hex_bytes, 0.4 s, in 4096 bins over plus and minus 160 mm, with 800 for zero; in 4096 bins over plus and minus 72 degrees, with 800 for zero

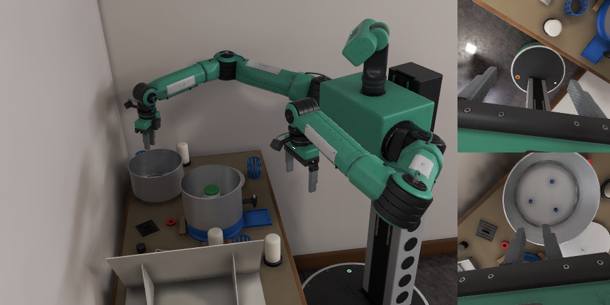R -359 894 1611, -8 100 3, 38 1 93, 26. L 158 791 1175, -1 100 0, -42 -1 91, 110. Base. Camera 1150, -3 51 86, 100 6 0

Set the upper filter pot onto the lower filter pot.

83460A9C17F67C37F0C2E800800800800800800000800800800
